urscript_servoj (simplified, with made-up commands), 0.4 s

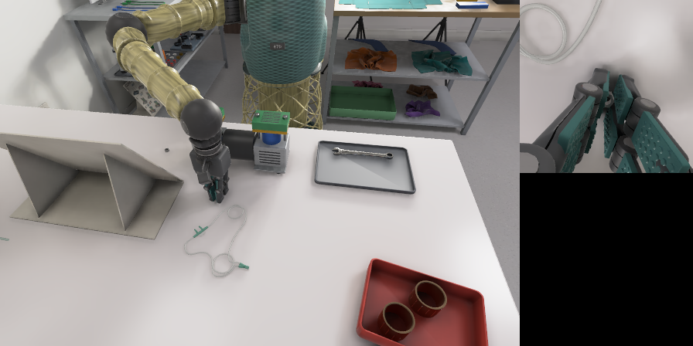R joints 98 26 78 74 100 84 -120, 906 -96 18, 0 0 -100, -24 -97 0, 8. Torso joints 433. Base. Camera 1403 111 603, -69 -13 -71, -13 99 -5
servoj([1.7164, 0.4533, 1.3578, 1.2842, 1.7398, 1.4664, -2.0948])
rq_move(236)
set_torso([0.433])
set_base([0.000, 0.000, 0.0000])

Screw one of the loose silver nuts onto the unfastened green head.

servoj([1.7392, 0.4565, 1.3628, 1.2943, 1.7495, 1.4870, -2.1015])
rq_move(255)
set_base([0.000, 0.000, 0.0001])
